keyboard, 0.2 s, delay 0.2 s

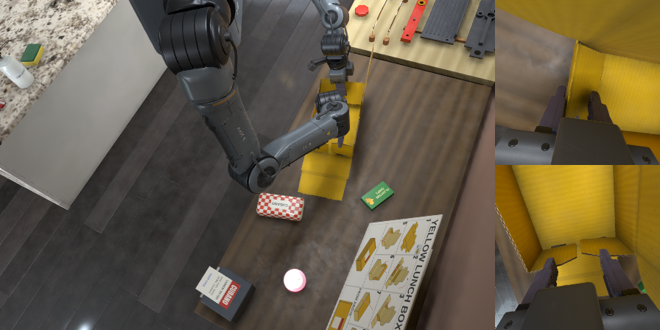R 78 1129 648, 1 100 0, 96 -1 -28, 64. L 151 1151 873, 18 98 -9, -28 -4 -96, 36. Base. Camera 2015, -15 88 45, 99 17 0

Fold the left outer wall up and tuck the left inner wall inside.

L> d5 f10 w1 i1 l5 x1
